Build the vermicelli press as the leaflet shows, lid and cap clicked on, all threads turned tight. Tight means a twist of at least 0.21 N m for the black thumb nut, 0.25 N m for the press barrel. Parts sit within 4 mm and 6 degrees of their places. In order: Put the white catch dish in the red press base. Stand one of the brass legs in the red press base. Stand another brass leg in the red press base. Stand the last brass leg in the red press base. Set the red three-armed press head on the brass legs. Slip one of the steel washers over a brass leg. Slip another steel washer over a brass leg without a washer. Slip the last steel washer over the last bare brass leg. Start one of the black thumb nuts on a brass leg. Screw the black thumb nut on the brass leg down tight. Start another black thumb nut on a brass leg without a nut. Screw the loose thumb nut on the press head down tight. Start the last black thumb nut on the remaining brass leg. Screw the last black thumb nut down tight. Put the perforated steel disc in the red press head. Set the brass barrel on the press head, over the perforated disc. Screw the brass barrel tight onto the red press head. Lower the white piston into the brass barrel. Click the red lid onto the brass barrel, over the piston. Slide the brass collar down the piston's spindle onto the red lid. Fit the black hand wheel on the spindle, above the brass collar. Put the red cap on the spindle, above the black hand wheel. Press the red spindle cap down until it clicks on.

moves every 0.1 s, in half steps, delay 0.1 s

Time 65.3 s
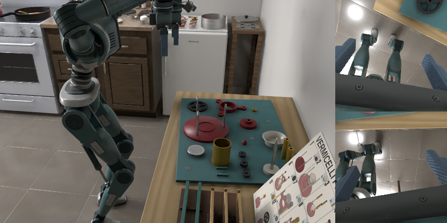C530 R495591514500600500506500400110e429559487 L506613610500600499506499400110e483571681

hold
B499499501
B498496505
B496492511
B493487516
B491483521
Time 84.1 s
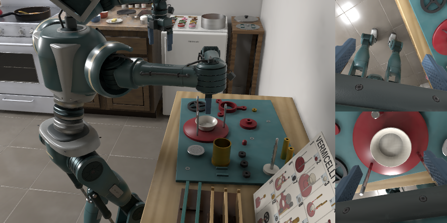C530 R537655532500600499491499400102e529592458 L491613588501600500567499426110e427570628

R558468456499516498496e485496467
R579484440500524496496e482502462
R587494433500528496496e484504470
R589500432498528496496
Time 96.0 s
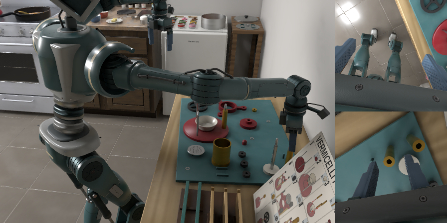C530 R602661470510599496465500406044e526596451 L491613588501600500567499426110e427570628

R503546505
R501536502
R500520500
hold
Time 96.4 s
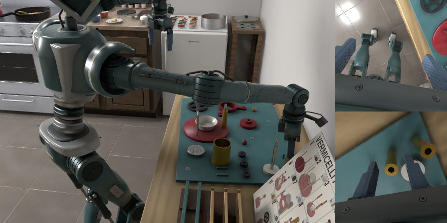C530 R603670471510599496465500406044e527599453 L491613588501600500567499426110e427570628

hold
R500498500500500500460
R500500500500500500460
R500500500500500500460
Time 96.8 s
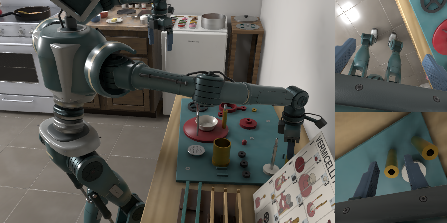C530 R603671471510599496465500406038e527599453 L491613588501600500567499426110e427570628

R500500500500500500467
hold
hold
hold
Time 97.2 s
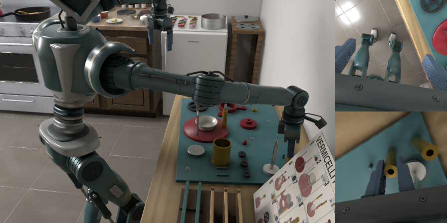C530 R603671471510599496465500406018e527599453 L491613588501600500567499426110e427570628

hold
R500472500
R495446503
R473436517500504500500
R447442533500508500500
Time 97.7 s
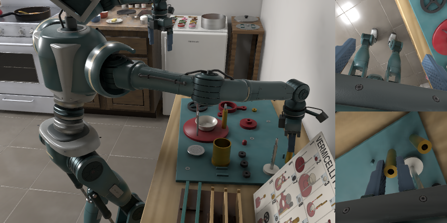C530 R602664472510599496464500407018e526598452 L491613588501600500567499426110e427570628

R428448543500512500500
R417454549500514500500
R415458552501516502500
R413460553501516502500
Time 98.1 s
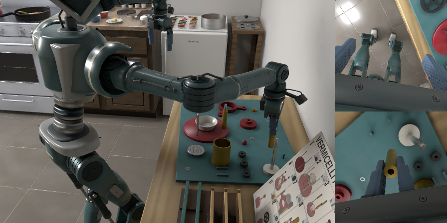C530 R586653481510599495456500410018e519597441 L491613588501600500567499426110e427570628

R411462554501516502500
R411462554501516502500
R412462556501514502500
R410464557501514502500
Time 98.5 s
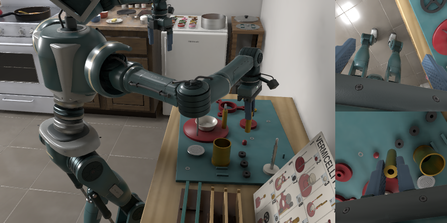C530 R567644493510599494446500416018e516597437 L491613588501600500567499426110e427570628

R409466555501516502500
R409466555501516502500e509482513 Le502500499
R408466558499514503500
R408466558501514502500
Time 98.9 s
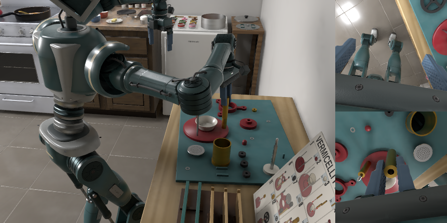C530 R547636504509599493437501423018e516596437 L491613588501600500567499425110e427570628

R411470554501514502500
R418476550501512502500
R445496536
R468514521
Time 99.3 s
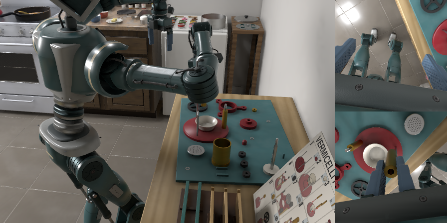C530 R529631515508599493430501429018e521590444 L491613588501600500567499426110e427570628

R487514509
hold
hold
R500500500
hold
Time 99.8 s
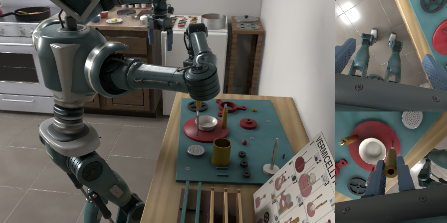C530 R527633516507599493430500429018e522589446 L491613588501600500567499426110e427570628

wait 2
R498518501497500499507
R498536501
R498536501
R499530498
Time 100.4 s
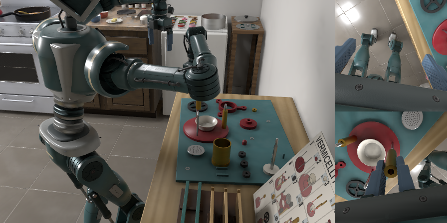C530 R526637517508599492430500429018e522590446 L491613588501600500567499426110e427570628

R500530500
R500530500
R500520500
hold
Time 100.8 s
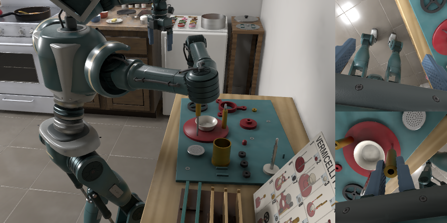C530 R526644517508599492430500429018e522592446 L491613588501600500567499426110e427570628

hold
hold
R500522500
R500546500
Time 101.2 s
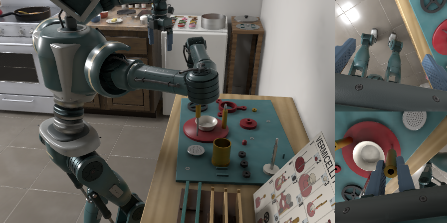C530 R526645517508599492430500429018e522592446 L491613588501600500567499426110e427570628

R500562500
R500566500e503508505
R500564500e504504507
R500558500
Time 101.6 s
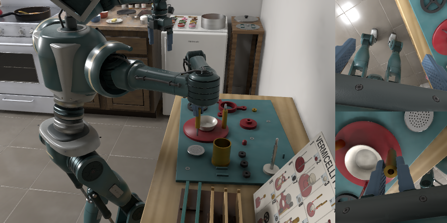C530 R526659516507599492430499429018e523595446 L491613588501600500567499425110e427570628

R500542500
R500526500
R500512500
R500504500499500498500
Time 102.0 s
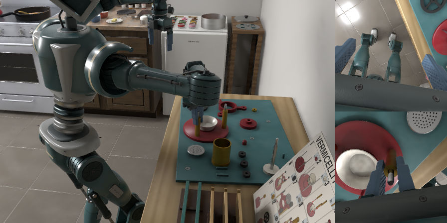C530 R526667517507599492430500429018e524596447 L491613588501600500567499426110e427571628

hold
hold
R502502499500500500512
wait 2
R500502500
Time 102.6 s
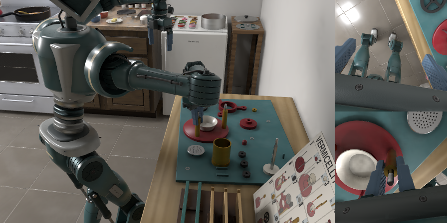C530 R526667517508599492430500429018e524596447 L490613588501600500567499426110e427571628

hold
hold
hold
hold
hold
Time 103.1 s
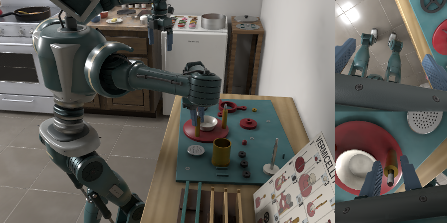C530 R526668517508599492430500429030e524596448 L491613588501600500567499426110e427571628

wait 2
R500472500 L483494518
R500444500 L465486537
R500430500 L447484553
R508432494500500500514 L436486563
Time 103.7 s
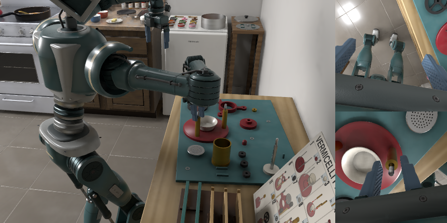C530 R526660516508599492430500429030e523595447 L486611593501600500567499425110e423570631

R533450473501496502500 L433488570
R558470451499494503500 L433490570499500503500
R574480438498490501500 L434492567
R579482435500488500500 L436494563e422498523
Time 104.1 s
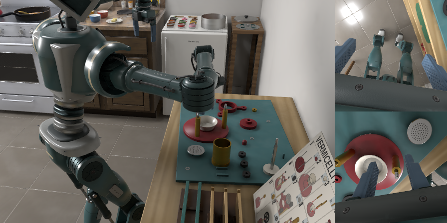C530 R535650509507599492432499426044e519596440 L471609608501600499567499426110e408572641

R581484434500488500500 L449502552e431488514
R581484434500486500500 L464506535e455496508
R582486433499486498500 L483506518e478502505
R581486434499486498500
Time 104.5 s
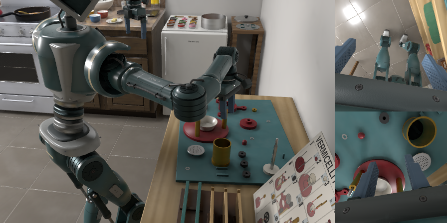C530 R553646495508599494440500420044e513599434 L461609618500600500567499426110e393572645

R581488434500488500500 L500500500
R581490434500488500500 L500500500
R583492435499486498500
R580494437497486499500
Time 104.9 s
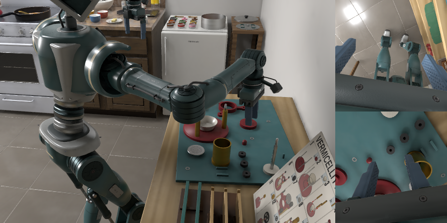C530 R571644481509599495448500415044e512599432 L461610619500600500567500426110e392572645

R580498437499486498500
R583504438499486498500
R580516437500486500500
R577530441500488500500
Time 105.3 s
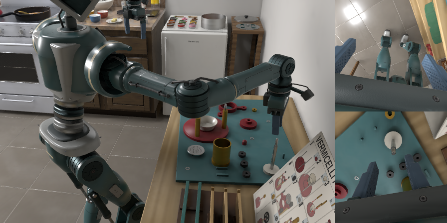C530 R589644467509599495457500410044e515597436 L461609619500600500567500426110e392572645

R565552452499488498500e528490540
R549568465498490496500e526496536
R528564480498494496500
R511552494
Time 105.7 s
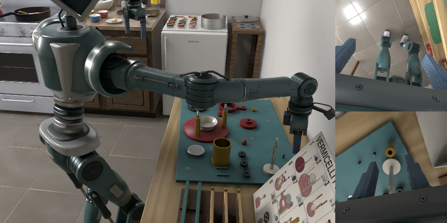C530 R601656457509599496464499407044e522595444 L461610619500600500567500426110e392572645

R503530501
hold
hold
hold
hold
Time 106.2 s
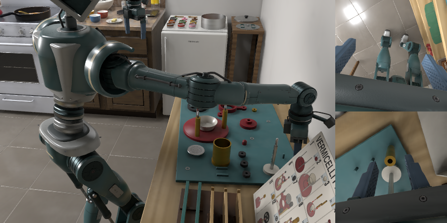C530 R602661457510599496464499407044e523597446 L461610619500600500567500426110e392572645

R501524502
R502546504
R504548503
R503534501
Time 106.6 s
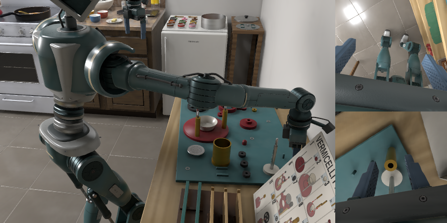C530 R602667457510599496464499407044e523598447 L461610619500600500567500426110e392572645

R500518500
hold
hold
R500500500500500500460
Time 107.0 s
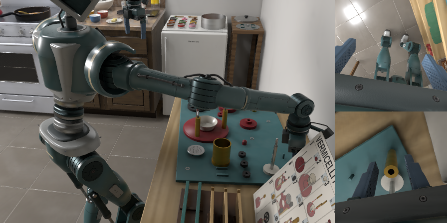C530 R602671457510599496464500407044e524599448 L461610619500600500567500426110e392572645

R500500500500500500460
R500500500500500500460
hold
hold
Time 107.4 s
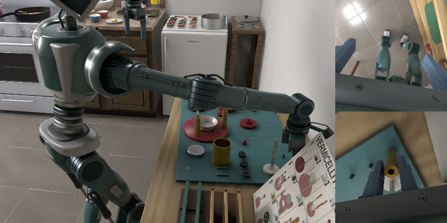C530 R602671457510599496464500407019e524599448 L461610619500600500567500426110e392572645

hold
hold
hold
R500472500
